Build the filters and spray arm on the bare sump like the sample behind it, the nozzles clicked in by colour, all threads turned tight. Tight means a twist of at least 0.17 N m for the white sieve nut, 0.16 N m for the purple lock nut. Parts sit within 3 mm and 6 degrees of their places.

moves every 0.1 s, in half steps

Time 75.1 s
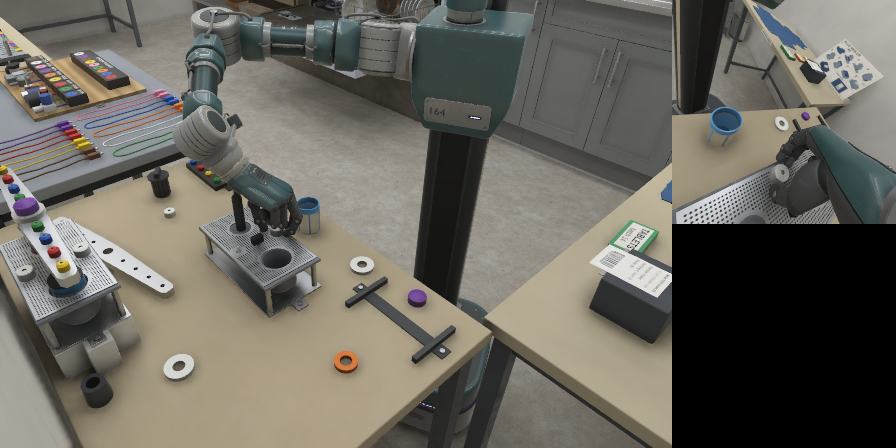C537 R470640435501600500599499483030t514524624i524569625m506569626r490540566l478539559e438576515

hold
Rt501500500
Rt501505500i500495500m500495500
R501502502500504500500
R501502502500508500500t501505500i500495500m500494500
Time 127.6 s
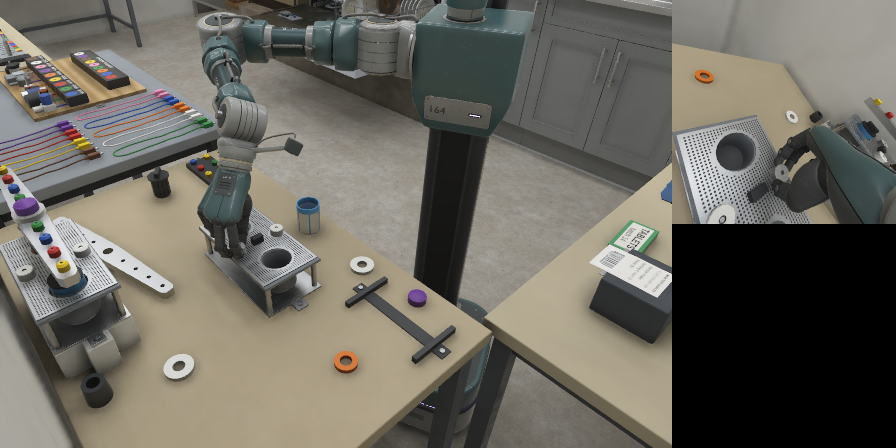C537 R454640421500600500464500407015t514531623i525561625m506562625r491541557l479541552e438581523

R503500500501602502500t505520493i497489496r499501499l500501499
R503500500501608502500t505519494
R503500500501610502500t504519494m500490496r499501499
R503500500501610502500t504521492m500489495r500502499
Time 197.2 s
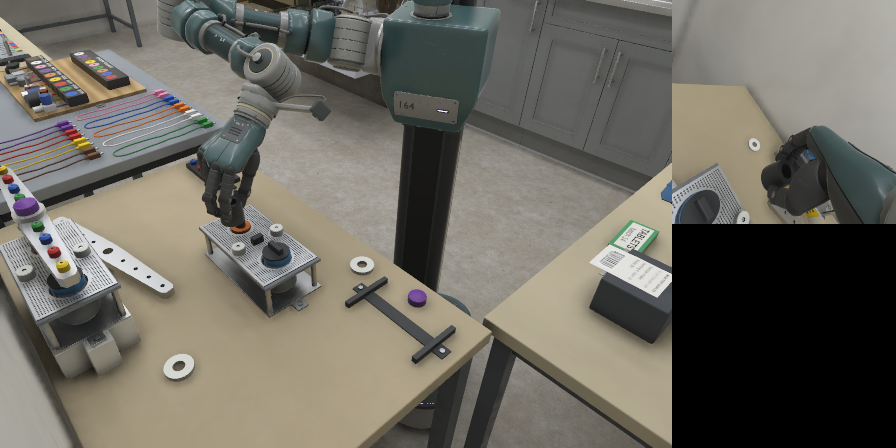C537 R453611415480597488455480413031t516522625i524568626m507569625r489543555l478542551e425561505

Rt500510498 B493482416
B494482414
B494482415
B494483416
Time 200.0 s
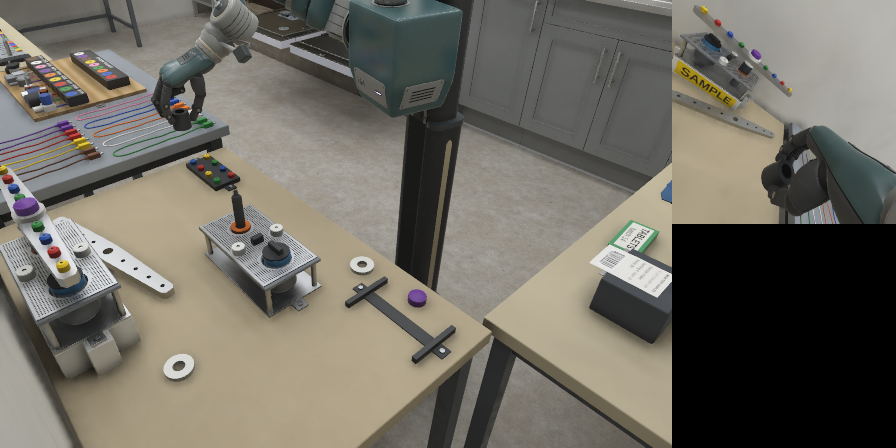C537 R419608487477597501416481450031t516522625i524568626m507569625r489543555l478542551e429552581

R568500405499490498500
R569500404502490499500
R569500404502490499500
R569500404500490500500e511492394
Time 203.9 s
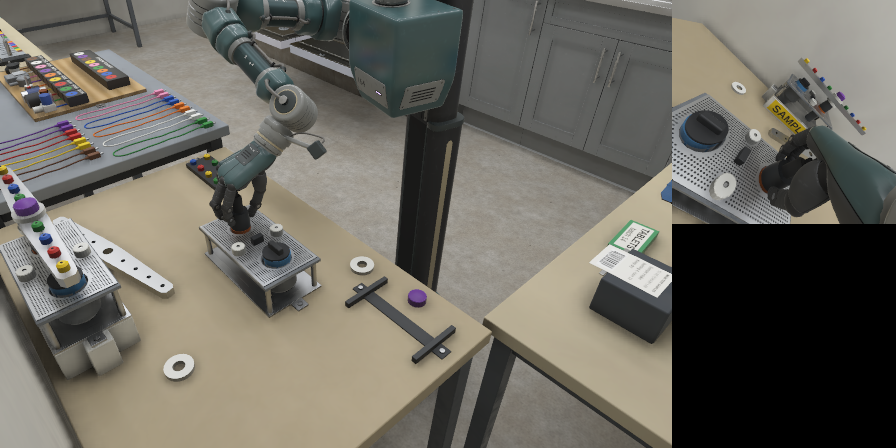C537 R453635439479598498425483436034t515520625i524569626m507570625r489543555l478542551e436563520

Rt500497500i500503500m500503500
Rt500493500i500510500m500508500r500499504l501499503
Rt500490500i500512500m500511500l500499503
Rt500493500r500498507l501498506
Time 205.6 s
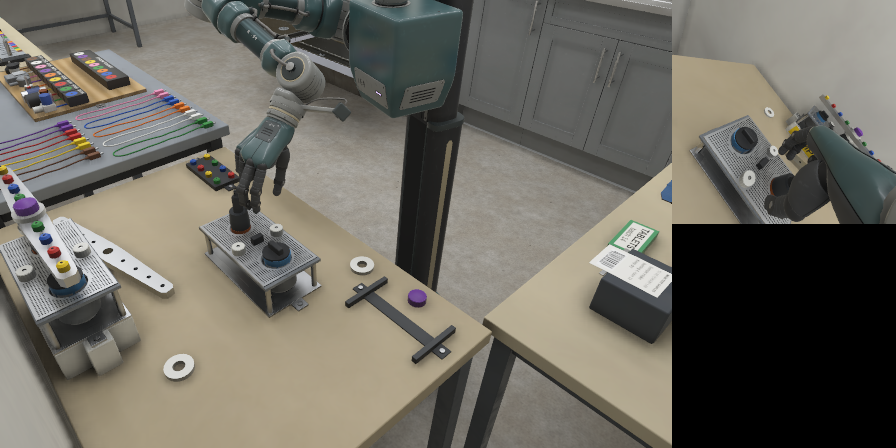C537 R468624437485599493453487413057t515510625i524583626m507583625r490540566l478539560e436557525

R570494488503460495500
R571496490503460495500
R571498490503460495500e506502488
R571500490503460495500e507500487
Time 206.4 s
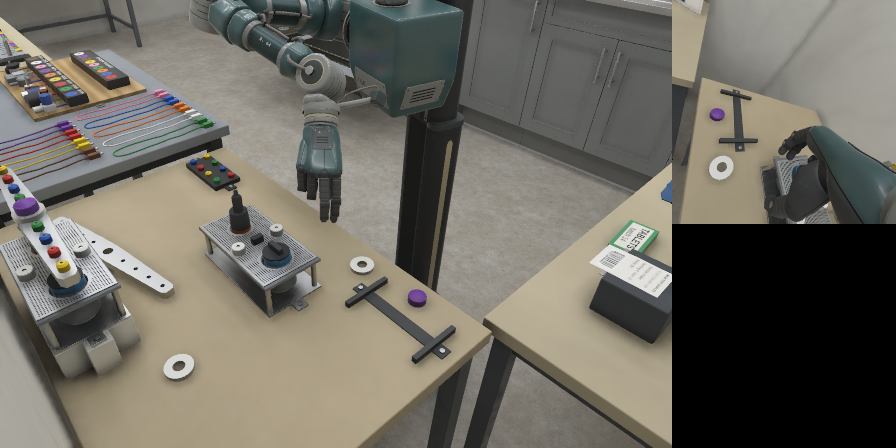C537 R497626432495600493508494401057t515510625i524583626m507583625r490540566l479539559e438561518

R561536490505460496500e497592477
R554544490505460496500e503602478
R546552494504460499500
R537560496504460499500e508604491
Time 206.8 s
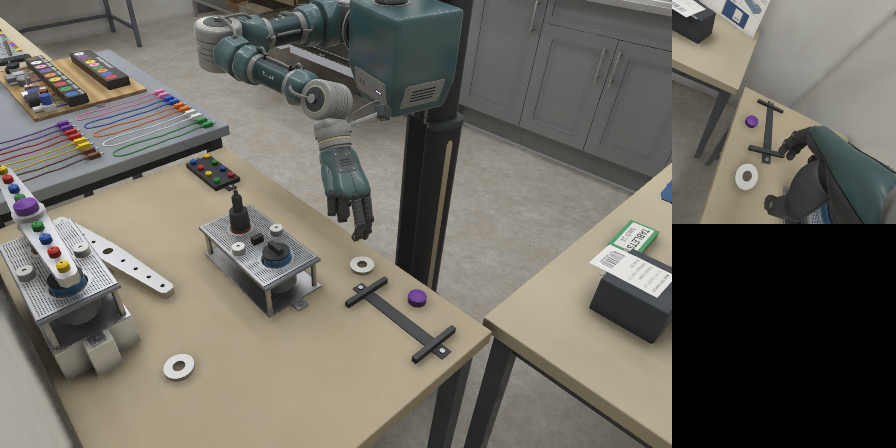C537 R507636431498600496536497407057t515510625i524583626m507583625r490540566l479539559e439579513

R529566498504460499500e513614494
R519570498506460498500e516606500
R512564498504464499500e517576502
R507560499503470500500e517568505
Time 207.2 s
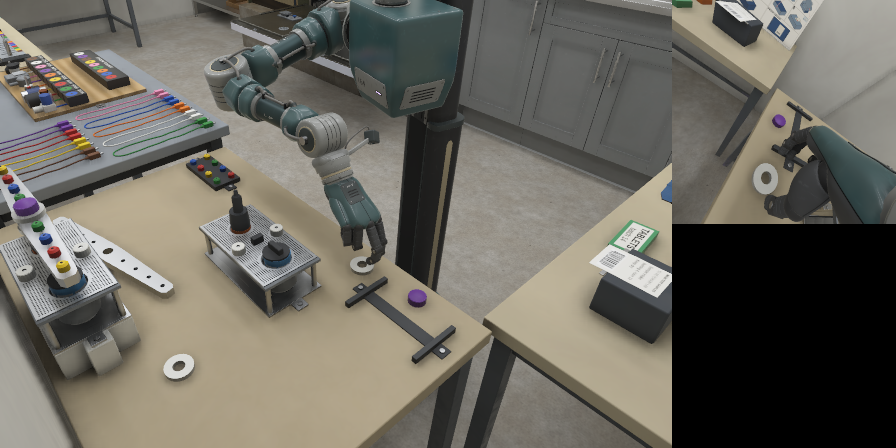C537 R510650430500600500559500420057t515510625i524583626m507583625r490540566l479539559e442600512

R504544502501480502500e514550504
R501522502500490500500
hold
hold
hold
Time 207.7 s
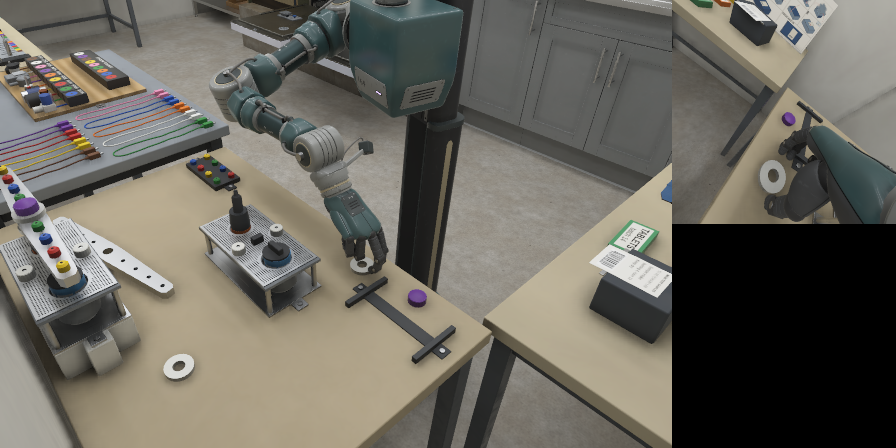C537 R510654430500600500565500424057t515510625i524583626m507583625r490540566l479539559e444606513

R504512502
R504524502
R504528502
R503520500e507524505
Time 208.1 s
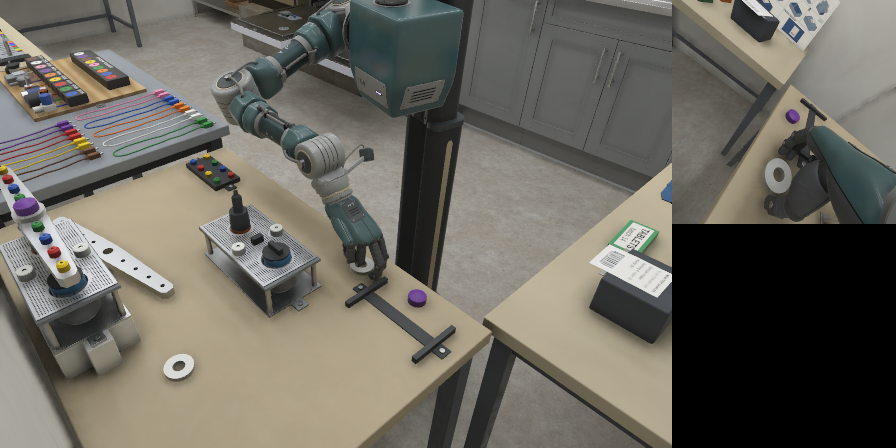C537 R511658430500600500565500424057t515510625i524582626m507582625r490540566l479539559e445608513

Re505520503
hold
R501508502
Ri499501499m499501500
Rt500502499i499498499m499497500
Rt500504500i500495500m500495500
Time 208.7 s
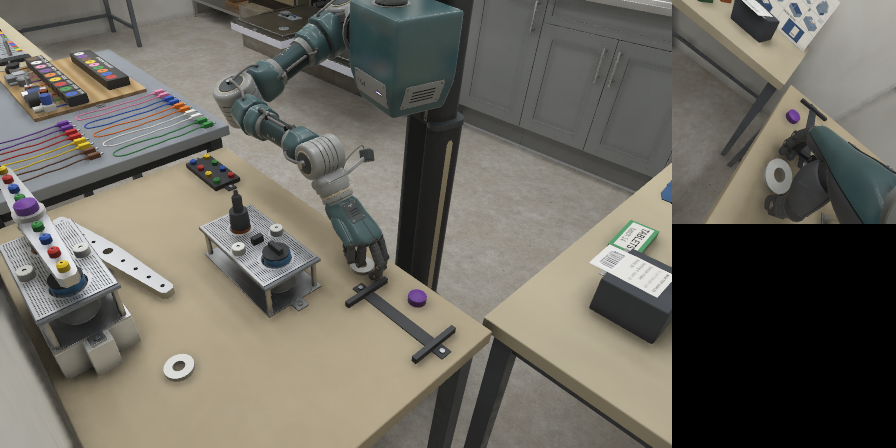C537 R511658430500600500565500424057t515510625i523582625m506582625r490540566l479539559e445611513

Rt500505500
R500508503t500505500i500495500
Ri500495500m500496500
Rt500505500m500495500
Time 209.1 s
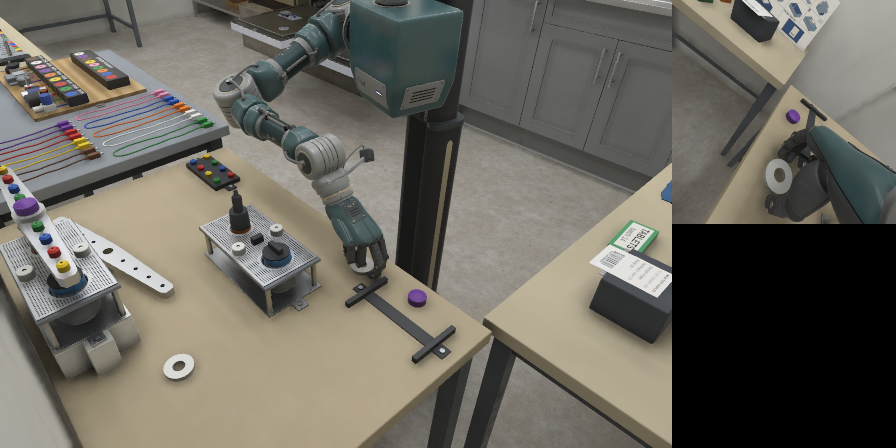C537 R511658430500600500565500424050t515512624i524578625m506578625r490540566l479539559e445611513

Ri500495500
Rt500505500m500496500
Rt500505500i500495500m500496500
Rt500505500i500495500m500496500
Rt500501500i500495500m500501500
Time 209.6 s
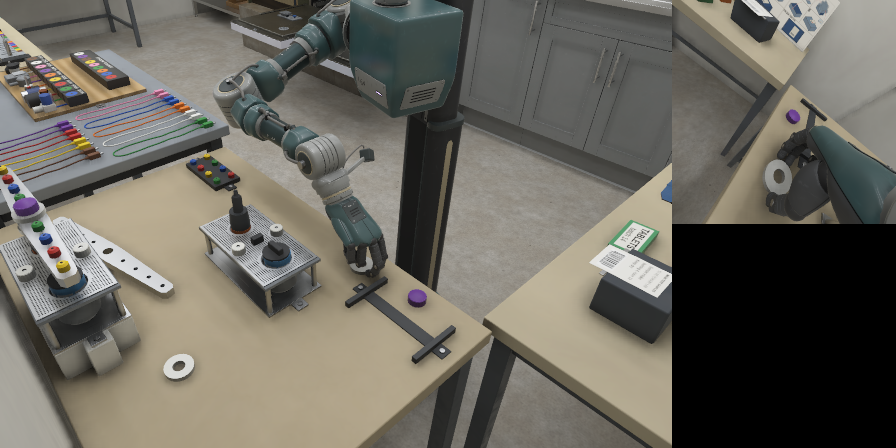C537 R511658430500600500565500424044t515514625i524574625m506572625r490540566l479539559e445611513

Ri500495500m500501500
Ri500495500
Ri500494500
hold
Ri500493500
Ri500493499
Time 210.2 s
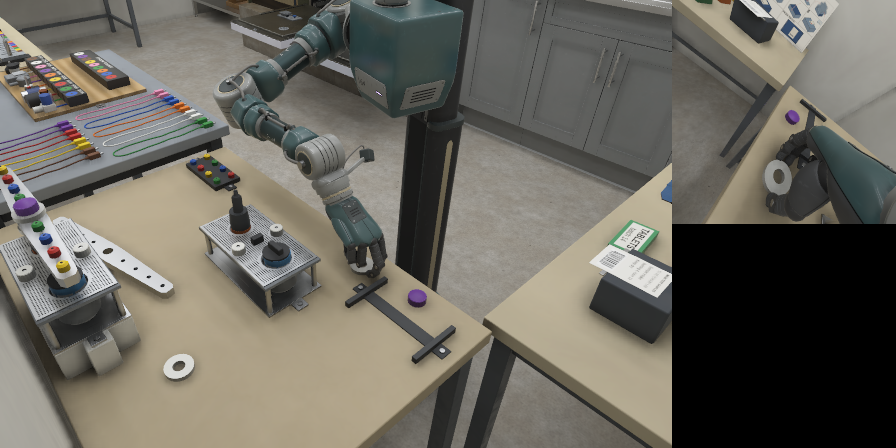C537 R511658430501600499564499424044t515513625i524571626m506573625r490540566l479539559e445611513

Rt501506500i499496499m500498500r500500499
Rt501509499i499495498m500497499r500500497l500500498
Ri499496499
Ri499495499m500497499r500500497l501500497
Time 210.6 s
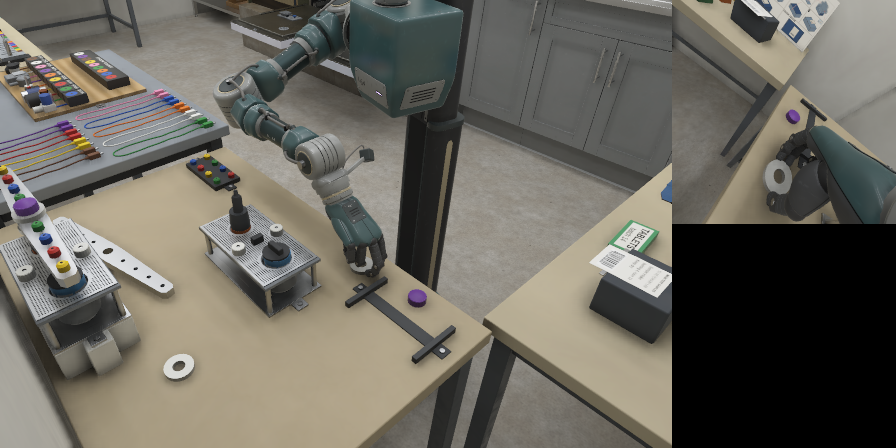C537 R511658430500600499565499424041t514515624i524571625m506572625r490540563l479539557e445611513

Rr500500497
Rl501501498
R500504503r500500497l500500498
R500488503
R498462501r500501497l500501498
R497428500
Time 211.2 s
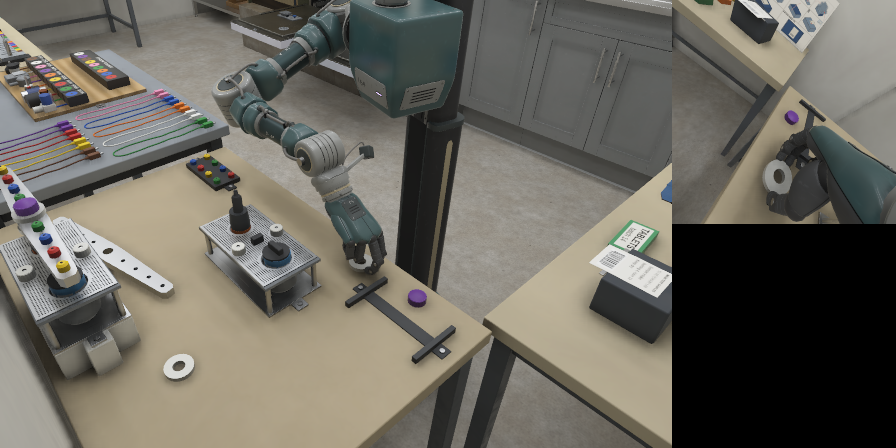C537 R511655430500600500565500424041t515515624i524571625m506572625r490540560l479540554e445609513

R494406502e485442491
R485396504e478416495
R471394505e471396505
R455400508e471388515
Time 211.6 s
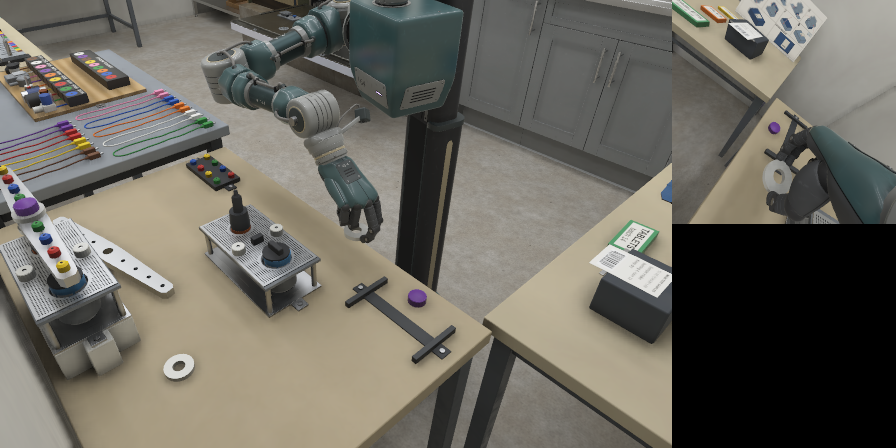C537 R507635431499600500565500424041t515515624i524571625m506572625r490541559l479541553e440593512

R442410510e470402529
R426426513
R412444514
R400466516
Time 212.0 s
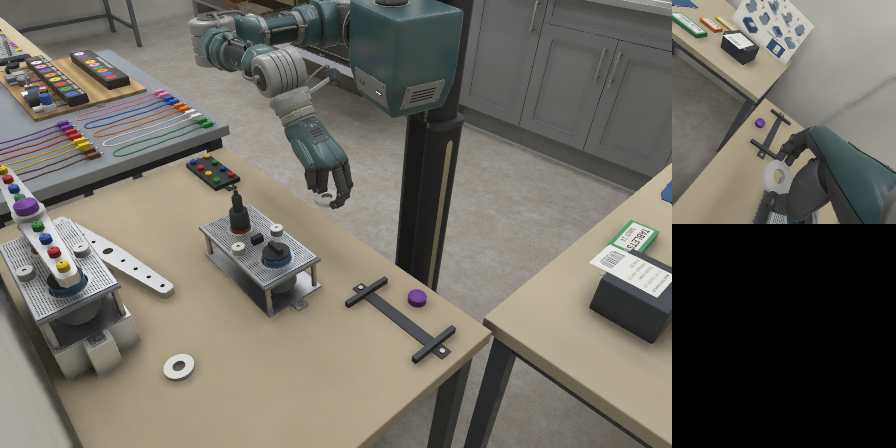C537 R492619433499600500565500424041t515515624i524571625m506572625r490541559l479541553e434579520

R394484518e473504550
R394496518
R394498518
R397502518
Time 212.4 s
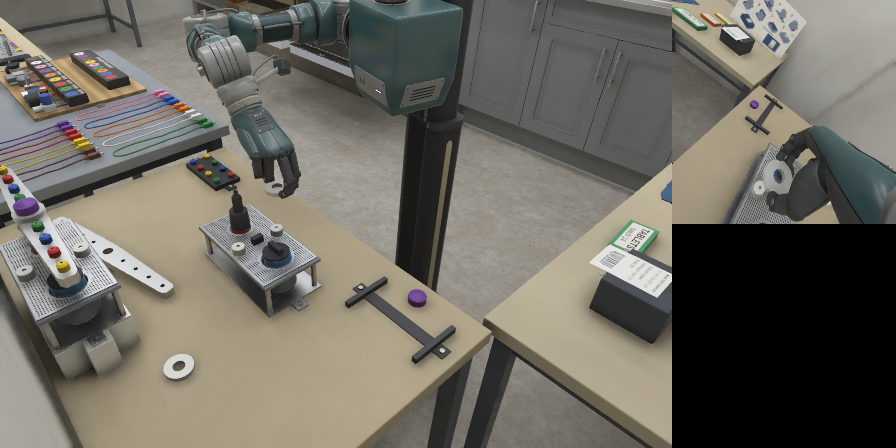C537 R470617437500600500565500424041t515515624i524571625m506572625r490541559l479541553e429581531

R403502516
R423504513
R448504508
R477504503
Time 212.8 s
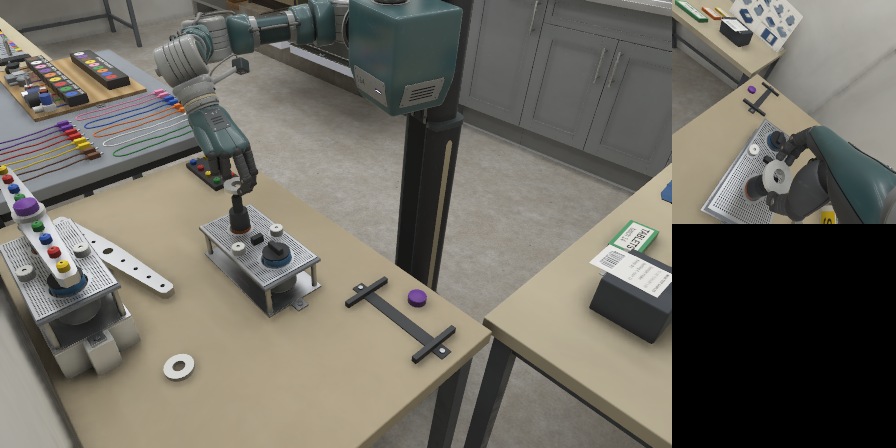C537 R453617440500600500565500424041t515515624i524571625m506572625r490541559l479541553e427584536

R494502499
hold
hold
R503500500
hold
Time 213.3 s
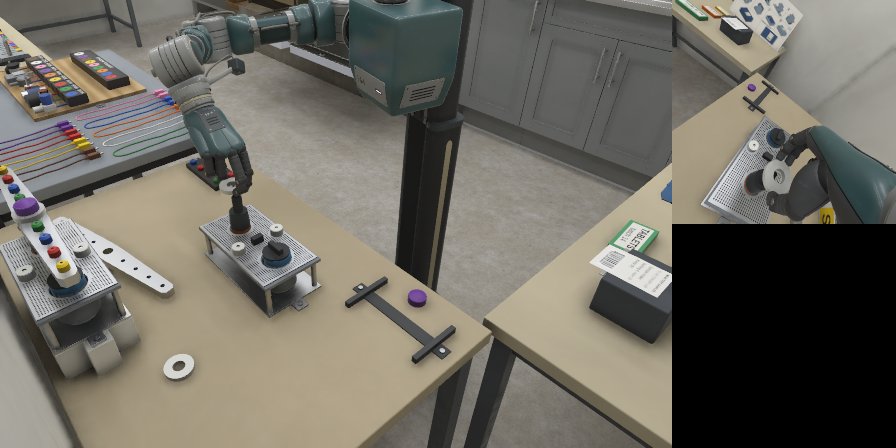C537 R452618440500600500565500424041t515515624i524571625m506572625r490541559l479541553e427584536

R504506499
R509516495e500500497
R511524494e502508496
R508526497e502516496
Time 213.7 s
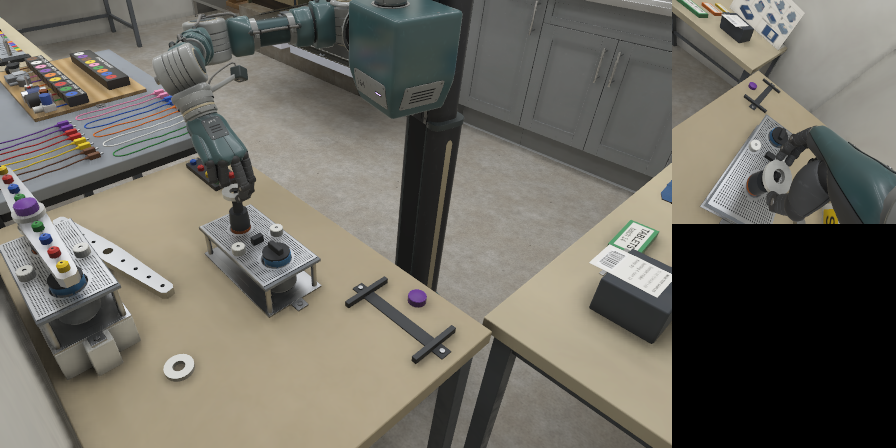C537 R453621439500600500565500424041t515515624i524571625m506572625r490541559l479541553e427585536

R504530499e502518499
R503540500e501522502
R503532500e500514503
R503528500e500512500
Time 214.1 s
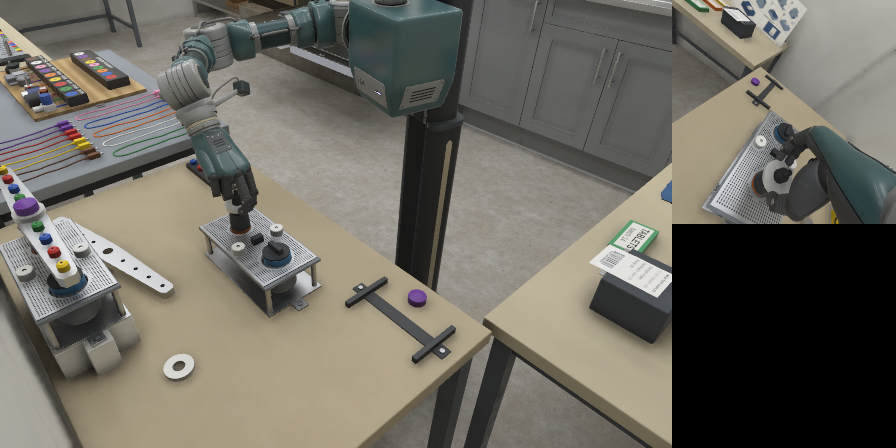C537 R453628439499600500565500424041t515515624i524571625m506572625r490541559l479541553e427588536

R503518500e502514499
Re502508499
hold
hold
Rt500506500i500496500m500498500r500501499
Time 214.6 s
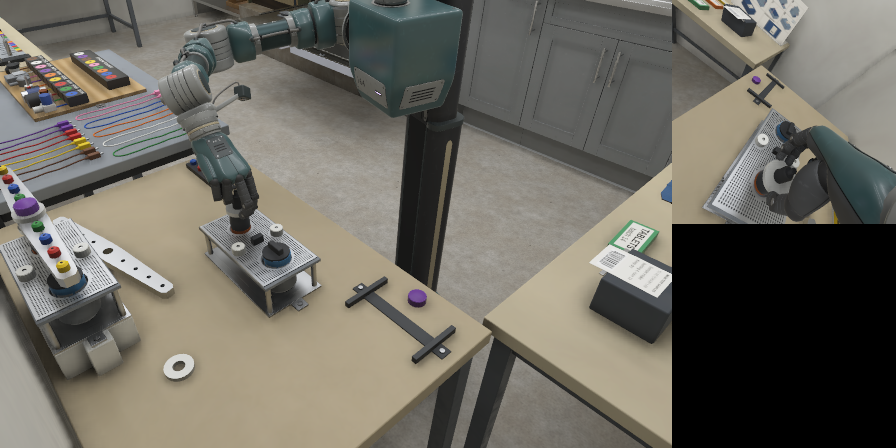C537 R453630439500600500565500424041t515515624i524571625m506572625r490541559l479541553e427589536

Rt500502500i500499500m500499500r500501500
Rt500499500i500501500m500501500r500499500
Rt500499500i500502500r500499500
Rt500498500i500502500m500502500
Rt500498500i500503500m500503500
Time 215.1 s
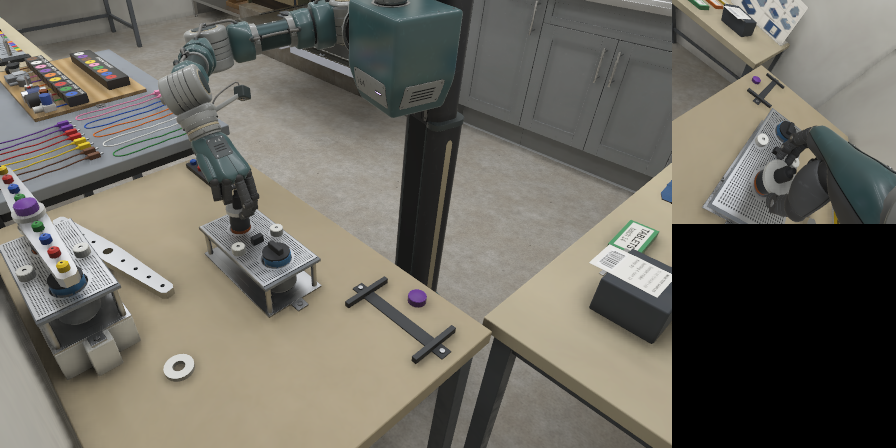C537 R453630439500600500565500424045t514513624i524573626m506573625r490541559l479541553e427589536

Rt500495500i500507500m500508500r500500501l500500501
Rt501496500i500509500m500508500r500500503
Rt501499500r500500504l500499502
Rr500500504
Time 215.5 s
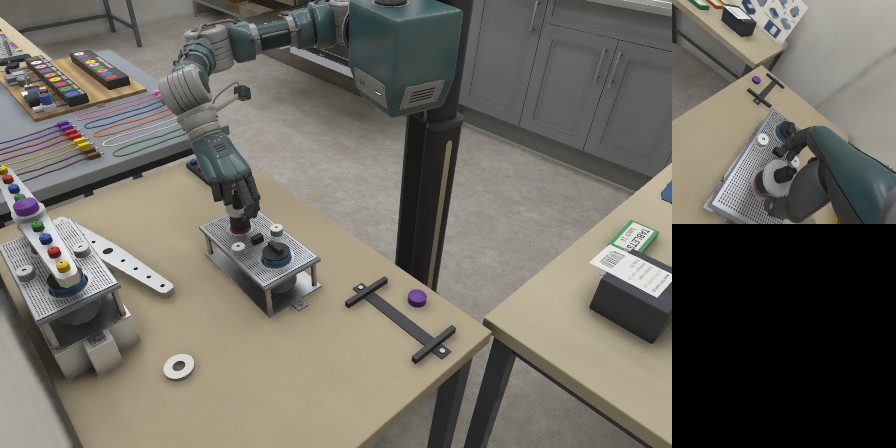C537 R453630439500600500565500424057t515510624i524582626m507581625r490541562l478540555e427589536

Rt500502500m500501500r500501503l500500502
Rr500500502l500500502
R502496499r500500502
R499476498500504500500l500500502
R492456499500510500500
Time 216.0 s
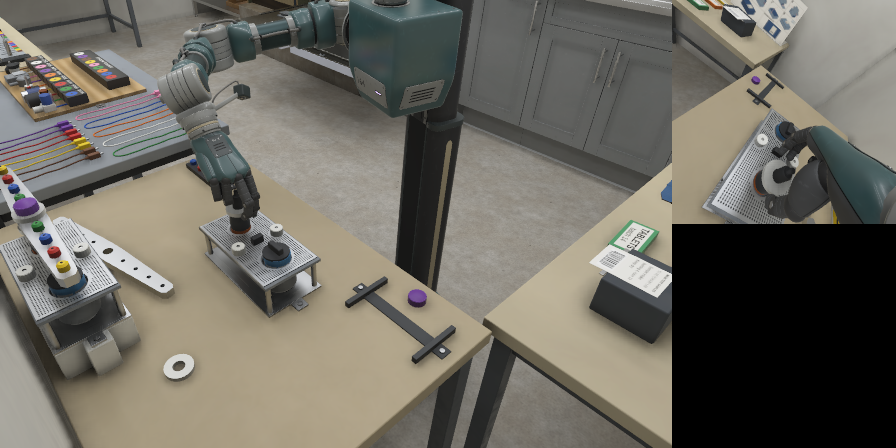C537 R453628439500600500564500423056t515511624i524582626m507582625r490541565l478540557e427589536

R468450502501524502500r500499501
R443458505501534502500l501500501
R423470505500540500500l501499502
R414482504500540500500l500499501e493482526
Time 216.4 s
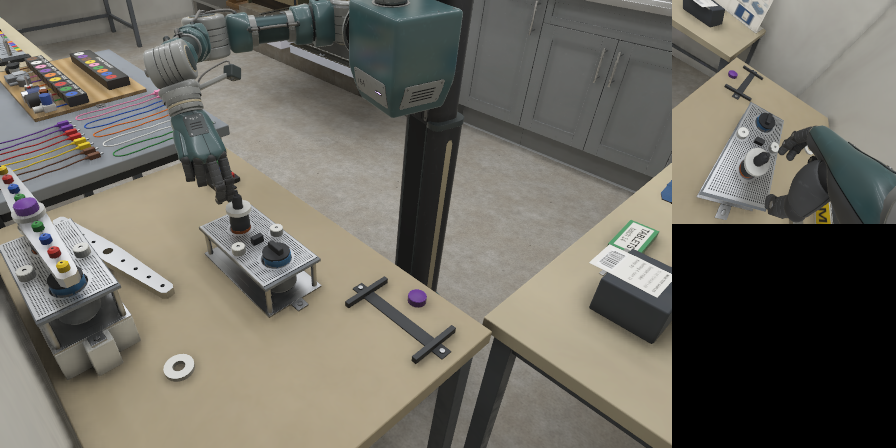C537 R442619440500600500546500411056t515511624i524582626m507582625r490540566l479540559e426583540

R414488504500540500500l500499501e493482521
R416492503500540500500e495486517
R417496505501540502500e497490512
R414496504500540503500e497492510
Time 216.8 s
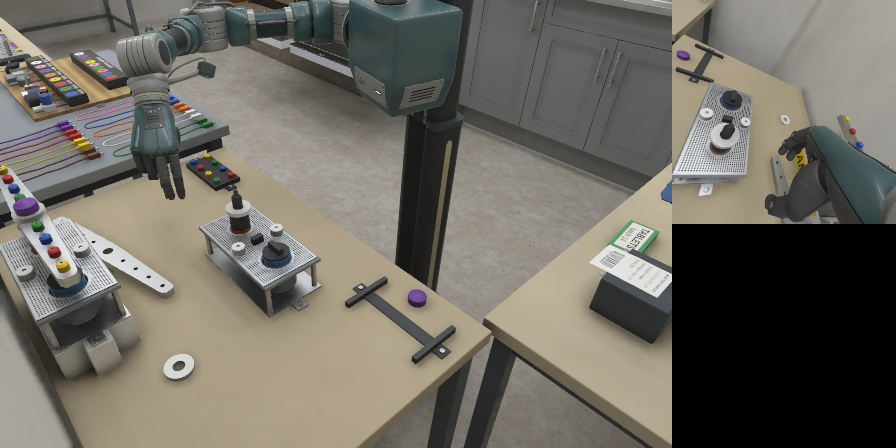C537 R423618441500600501519500402056t515511624i524582626m507582625r490540566l479539560e425580544

R414500504500540503500
R414502504500540500500
R417506505500540500500
R417508505501540502500e503492490
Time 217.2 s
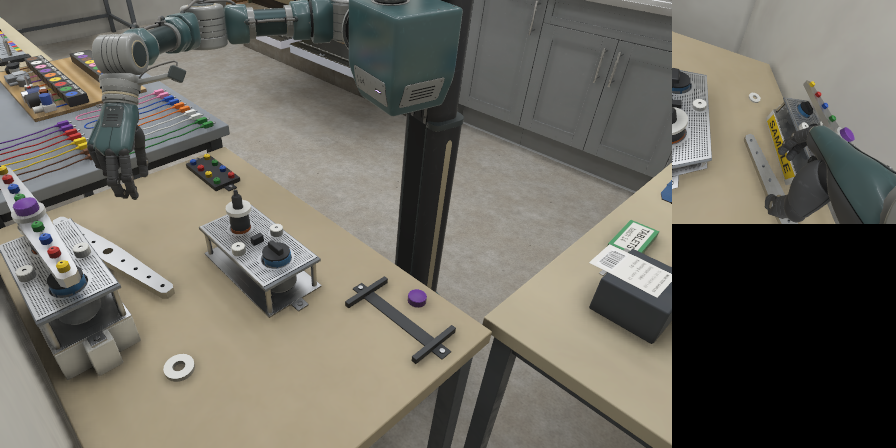C537 R405618442501600500490500401056t515511624i524582626m507582625r490540566l479539560e424579545

R417516505501540502500e503492485
R418520504500540503500
R426532503500540503500
R433548505500540503500
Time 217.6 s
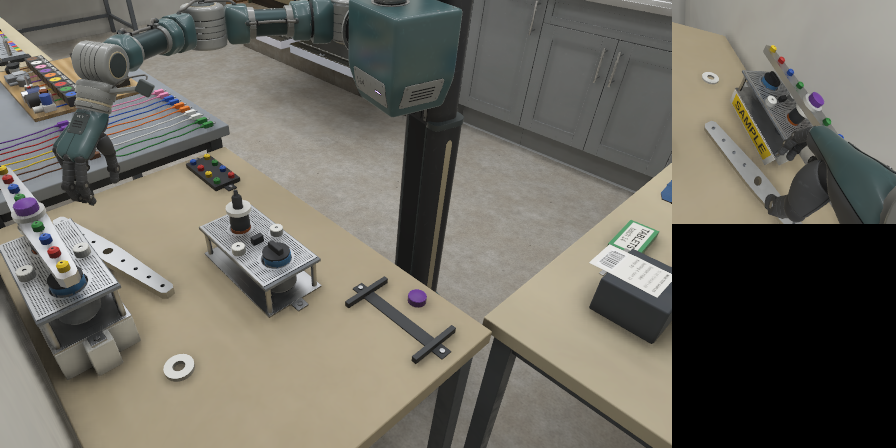C537 R388623443500600501462501408056t515511624i524582626m507582625r490540566l479539560e425578542

R450562504501540502500
R468576502501536502500
R487592500501522502500
R499598498498508501500e506544488
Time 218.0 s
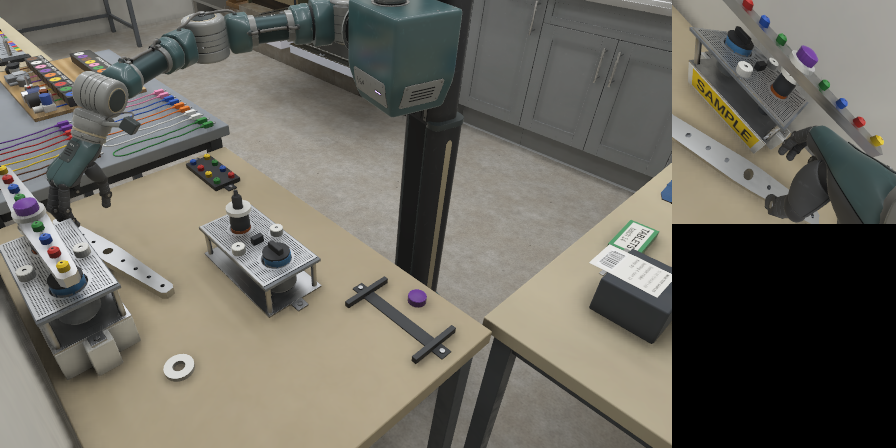C537 R379638443500600501441501419056t515511624i524582626m507582625r490540566l479539560e426585539

R504586499498502501500
R504562502
R506534501
hold
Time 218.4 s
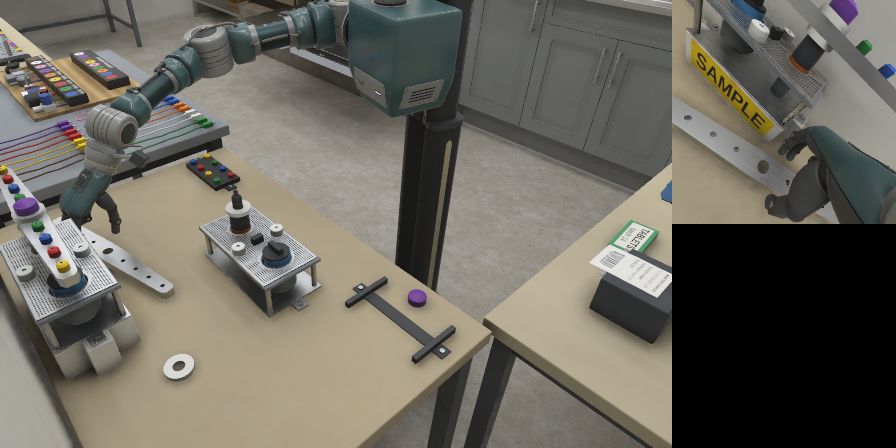C537 R379652443500600500440500420056t515511624i524582626m507582625r490540566l479539560e427591538

hold
R503498500
R502500499
R502512496
R504526492500498500500
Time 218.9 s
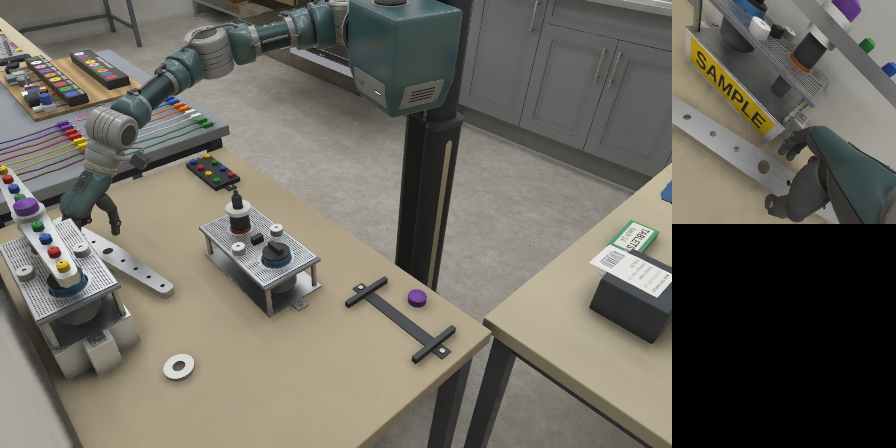C537 R379653443500600500440500420056t515511624i524582626m507582625r490540566l479539560e427592537

R505530493
R505522496
hold
R503502500
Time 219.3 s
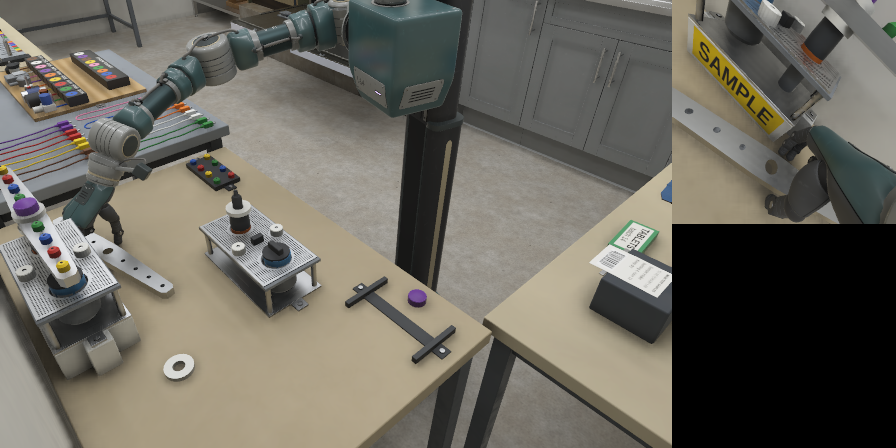C537 R379658442500600500441500419056t515511624i524582626m507582625r490540566l479539560e428595536

R503502500
Ri499500499
Rt500503500i499497499m500498500
Rt500509500i500492500m500492500
Rt500512500i500488500m500488500
